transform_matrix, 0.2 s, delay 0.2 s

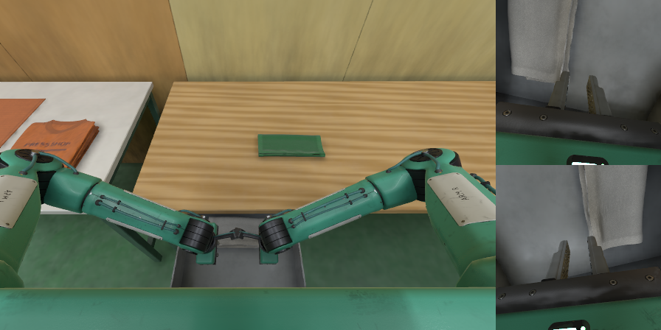R 354 -49 747, 14 10 -98, 99 0 14, 26. L 353 107 745, 14 -10 -99, -99 1 -14, 26. Base. Head 0 52. Camera 130 0 1486, 61 0 -79, 0 -100 0
right matrix: -0.010 0.990 0.140 0.354 0.995 -0.004 0.101 -0.049 0.101 0.140 -0.985 0.747; gripper: 0.026
left matrix: -0.021 -0.990 0.138 0.353 -0.995 0.007 -0.098 0.107 0.096 -0.139 -0.986 0.745; gripper: 0.026
base: 0.000 0.000 0.000
head: -0.001 0.907

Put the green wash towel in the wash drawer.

right matrix: -0.011 0.990 0.143 0.353 0.995 -0.004 0.100 -0.049 0.100 0.143 -0.985 0.755
left matrix: -0.021 -0.990 0.140 0.354 -0.995 0.007 -0.097 0.107 0.095 -0.142 -0.985 0.754
head: -0.003 0.907
